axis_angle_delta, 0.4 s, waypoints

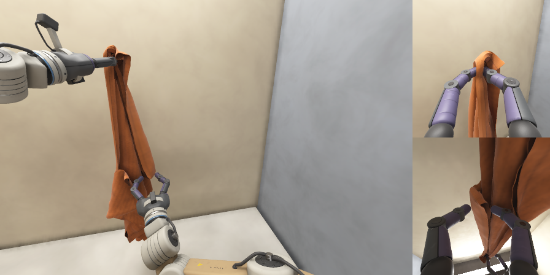R 614 56 1327, 96 17 21, -18 98 -1, 36, tips 0 -28 145, 0 25 145. L 638 121 1699, 86 -46 21, -47 -88 1, 0, tips 0 7 147, 0 -10 148. Base. Head -14 18. Camera 107 -21 1635, 92 -23 -32, -25 -97 0

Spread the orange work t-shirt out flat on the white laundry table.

right position: 0.8 0.1 0.1; rotation: -0.63 0.57 0.53 0.1; gripper: 4.3; thumb: 0.0 -0.3 0.0; index: 0.0 0.5 0.1
left position: 0.0 0.0 0.0; rotation: 0.69 -0.71 -0.14 0.1; thumb: 0.0 -3.6 -2.6; index: 0.0 5.0 -4.2
base: 0.0 0.0 0.0
